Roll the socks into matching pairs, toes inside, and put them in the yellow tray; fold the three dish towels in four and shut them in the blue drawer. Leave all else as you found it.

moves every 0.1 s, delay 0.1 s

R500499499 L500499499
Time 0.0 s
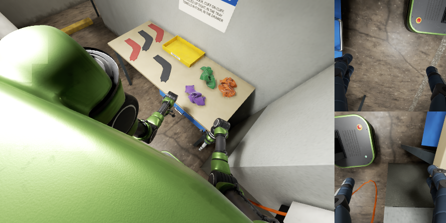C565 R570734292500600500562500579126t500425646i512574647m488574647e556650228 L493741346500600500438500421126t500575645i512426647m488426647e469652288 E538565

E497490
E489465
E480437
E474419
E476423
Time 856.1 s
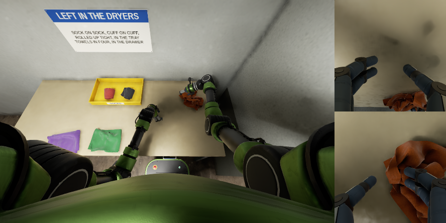C563 R539704398473592529594519527050t500466646i512533647m488533647e562636302 L487710352533593515479492597045t500532646i512470647m488469647e446653245 E500563

R500513499
R500512499
R500510499
R499507498
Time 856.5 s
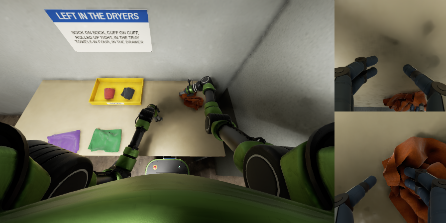C563 R538708398473592529594519527050t500466646i512533647m488533647e562635304 L487710353533593515479492597045t500532646i512470647m488469647e445653245 E500563

R497504498
R494502498
R491501497
R490500497
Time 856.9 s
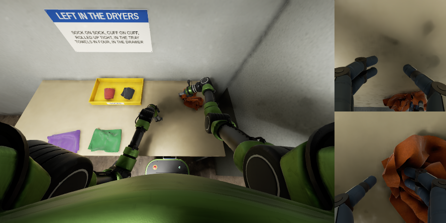C563 R537709398473592529594519527050t500466646i512533647m488533647e562634304 L487710352533593515479492597045t500532646i512470647m488469647e445653245 E500563

R490499497
R490498496
R491497496
R492496497
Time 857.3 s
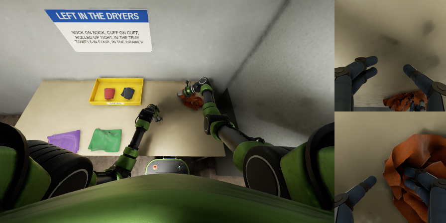C563 R535709397473592529594519527050t500466646i512533647m488533647e561635304 L487710353533593515479492597045t500532646i512470647m488469647e446653245 E500563

R495494498
R497493499
R498492499
R499491499
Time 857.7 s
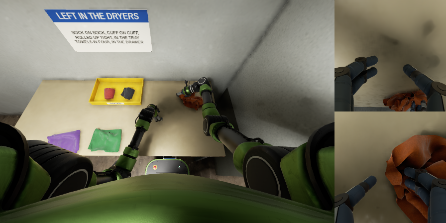C563 R533708397473592529594519527050t500466646i512533647m488533647e560636302 L487710353533593515479492597045t500532646i512470647m488469647e446653245 E500563

R499492498
R500493499
R500495499
hold
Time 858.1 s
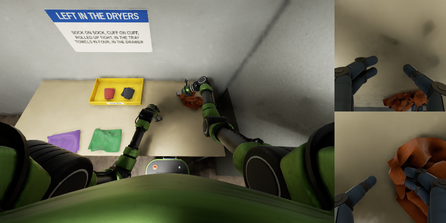C563 R533706397473592529594519527050t500466646i512533647m488533647e560637301 L487710353533593515479492597045t500532646i512470647m488469647e446653245 E500563

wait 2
R499500499500500498500
R499501499500501497500
R499503500501502495500
R499505500502502493500
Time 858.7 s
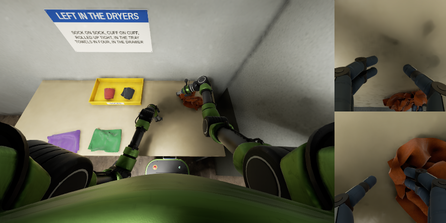C563 R533706397474592529595518527050t500466646i512533647m488533647e560637301 L487710353533593515479492597045t500532646i512470647m488469647e445653245 E500563

R499506500502503491500
R498507500502503491500
R499507501502504491500
R499507501503503491500
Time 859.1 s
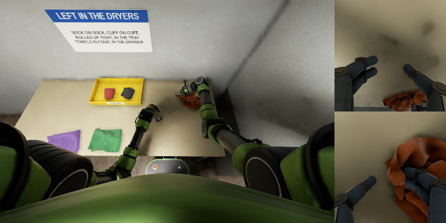C563 R533708397484594531597508524050t500466646i512533647m488533647e558638299 L487710352533593515479492597045t500532646i512470647m488469647e446653245 E500563

R499506500502503492500
R499505500502502494500
R499503499501502496500
hold
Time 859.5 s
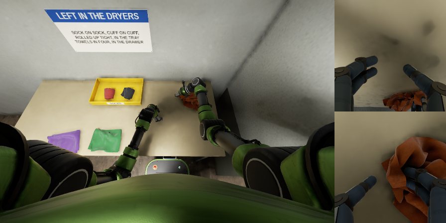C563 R533710398492594533598501522050t500466646i512533647m488533647e556639298 L487710353533593515479492597045t500532646i512470647m488469647e446653245 E500563

hold
hold
hold
R501499500t500506500i500495500m500495500
R502499500500500499500
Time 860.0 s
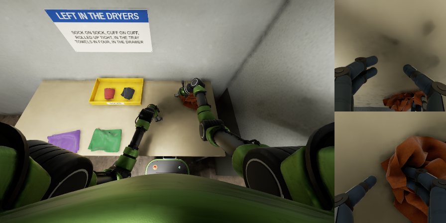C563 R532711398494594534598499521050t500466646i512533647m488533647e556639298 L487710353533593515479492597045t500532646i512470647m488469647e446653245 E500563

R503499500i500495500m500495500
R503499500500500498500t500506500i500495500m500494500
R503499500t500506500i500495500m500494500
R504499500501501498500t500506500i500495500m500494500
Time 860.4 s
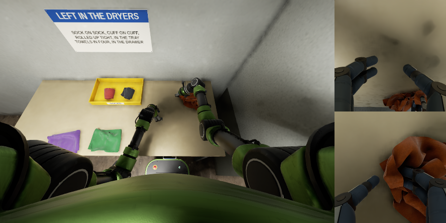C563 R533711398495594534598498521038t500473646i512527647m488528647e556639298 L487710353533593515479492597045t500532646i512470647m488469647e446653245 E500563

Rt500506500i500495500m500494500
R504499499501501498500t500506500i500495500m500494500
R503499500t500506500i500495500m500494500
R504499500t500506500i500495500m500494500
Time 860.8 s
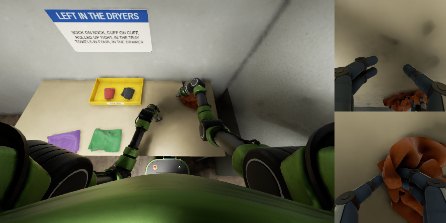C563 R534711398497594535598496520024t500480646i512522647m488521647e556639298 L487710353533593515479492597045t500532646i512470647m488469647e446653245 E500563

R503499500500500499500t500506500i500495500m500494500
R504499500500501498500t500506500i500495500m500494500
Rt500506500i500495500m500494500
R503499499t500506500i500495500m500494500
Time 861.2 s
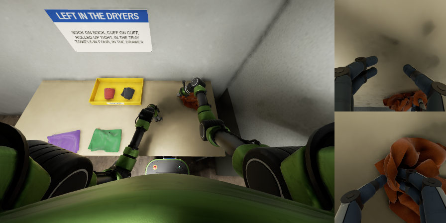C563 R536711399498594535598495520012t500487646i512516647m488515647e556639298 L487710353533593515479492597045t500532646i512470647m488469647e446653245 E500563

R502499499501500499500t500506500i500495500m500494500
R503499499t500506500i500495500m500493500
Rt500506499i500494499m500493499
R502499500500500499500t500506499i500494500m500492499
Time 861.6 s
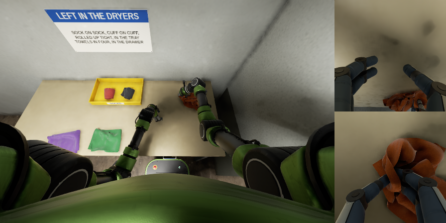C563 R536710399500594535598493519000t500493646i512511647m488509648e556639298 L487710353533593515479492597045t500532646i512470647m488469647e446653245 E500563

R502498500t500503498i500493499m500492498
R502498500t500503498i500493499m500496498
R502498499500501499500i500491498
R502498499
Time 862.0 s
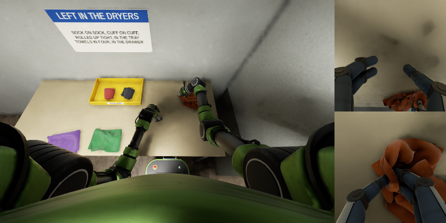C563 R537710399501594535598492519000t500492647i512509648m488507648e556639298 L487710353533593515479492597045t500532646i512470647m488469647e446653245 E500563

R502499499t500508496i500494497m500493497
Rt500517492i500488494m500486494
Rt500524486i500482490m500480490
Rt500526484i500480489m500478489
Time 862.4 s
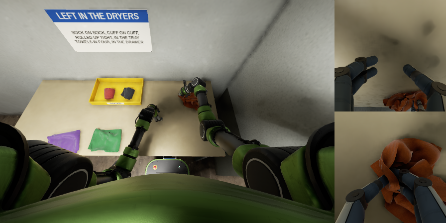C563 R538710399501594535598492518000t500492647i512507648m488507648e556639298 L487710353533593515479492597045t500532646i512470647m488469647e446653245 E500563

hold
Rt500526485
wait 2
R500496499
R500493499
R499489498
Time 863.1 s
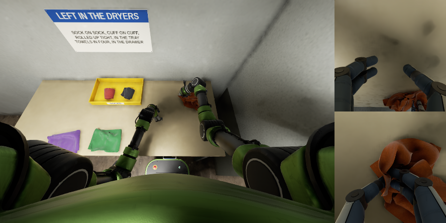C563 R538710399502594535598492518000t500492646i512507647m488506647e556639298 L487710353533593515479492597045t500532646i512470647m488469647e446653245 E500563

R499485498
R499482498
R499480498
R499480498
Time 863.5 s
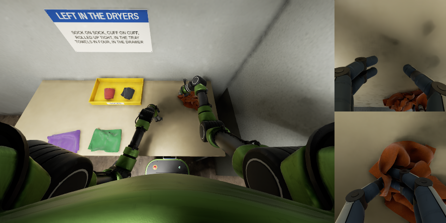C563 R538706399501594535598492518000t500492646i512507647m488506647e556640297 L487710353533593515479492597045t500532646i512470647m488469647e446653245 E500563

R499480498
R499479498
R499479498
R499480498
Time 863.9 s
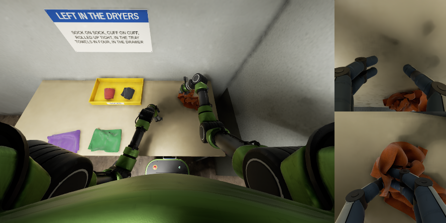C563 R537700399502594535598492518000t500492646i512507647m488506647e556640296 L487710353533593515479492597045t500532646i512470647m488469647e446653245 E500563

R499481498
R499484498
R499487499
R500491499
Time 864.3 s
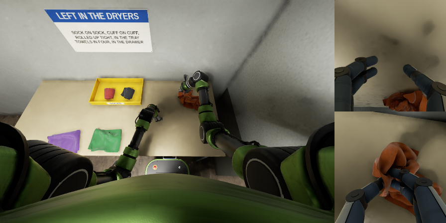C563 R537694398502594535598492518000t500492646i512507647m488506647e556641295 L487710353533593515479492597045t500532646i512470647m488469647e446653245 E500563

hold
hold
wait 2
R501495498502500501500
R502489497503500502500
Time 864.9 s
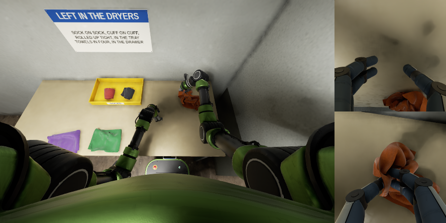C563 R537693398502594535598492518000t500492646i512507647m488506647e556641295 L487710353533593515479492597045t500532646i512470647m488469647e446653245 E500563

R503482496505500504500
R504477495506499506500
R504473494507499508500
R505469493507499508500
